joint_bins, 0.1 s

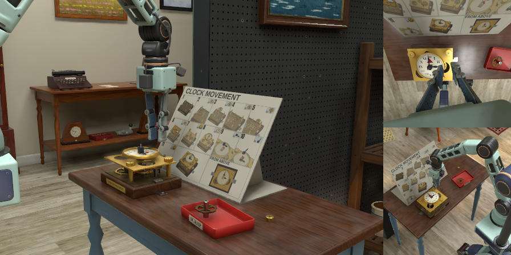R joints -1 29 17 103 -11 49 5, 506 124 164, 1 1 -100, 32 -95 0, 24. Torso joints 329. Base. Camera -32 -847 395, 55 81 -19, 83 -56 1

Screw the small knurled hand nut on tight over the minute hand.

140 132 131 126 126 127 102 50 128 128 128 128
